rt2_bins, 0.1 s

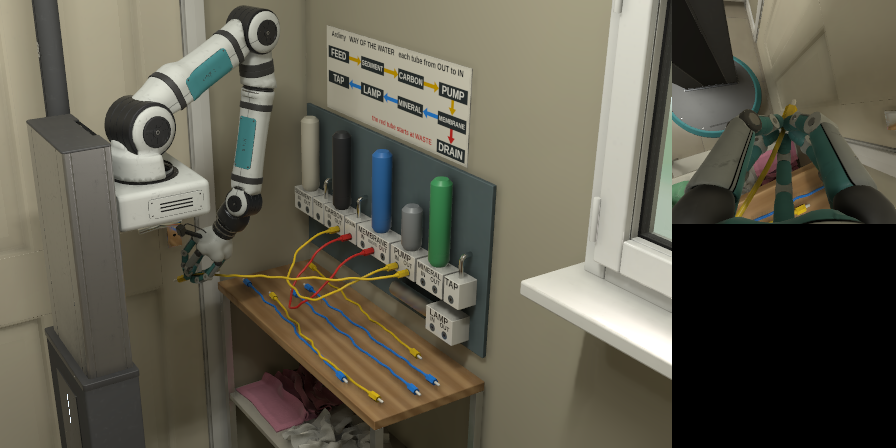R 220 166 954, -41 41 -81, 85 49 -18, 12, tips 0 -14 146, 11 -4 145, 8 11 146, -8 11 146, -13 -4 146. Base. Camera -578 -1834 1956, 48 79 -38, 85 -52 -1

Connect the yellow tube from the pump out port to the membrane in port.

0 126 129 128 128 128 128 232 128 128 128 128 128 128 128 128 128 128 128 128 127 128 129 128 128 128
